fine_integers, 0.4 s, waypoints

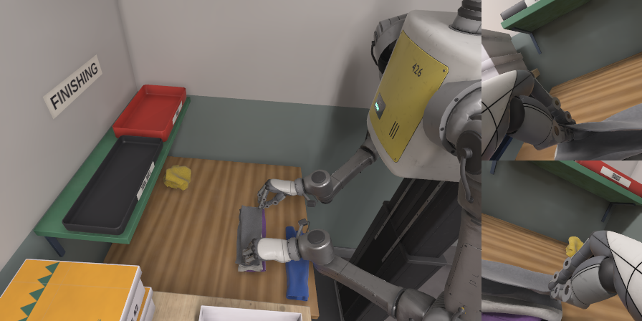R 375 -100 70, 48 15 -86, 86 -25 44, 0, tips 18 46 135, 26 53 136, 6 51 134, -11 51 131. L 413 103 64, 49 -15 -86, -87 -20 -46, 0, tips 17 -43 136, 27 -53 135, 6 -53 136, -11 -51 132. Base. Camera 437 574 885, 3 -75 -66, -100 -8 4
37529,-10039,7030,22312,17902,7233,0,1768,4576,13486,2605,5333,13550,632,5065,13450,-1104,5140,13138,41295,10253,6379,-21699,18364,-7148,0,1709,-4255,13552,2731,-5334,13549,601,-5318,13598,-1110,-5136,13165,0,0,0

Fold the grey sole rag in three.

37265,-10051,6629,22194,17825,7392,0,1968,6576,12689,2229,4206,13032,577,4750,13222,-1105,5138,13140,41064,10281,6258,-21716,18227,-7226,0,2007,-6536,12743,2205,-4235,13104,574,-4696,13292,-1111,-5133,13166,-2,1,-1
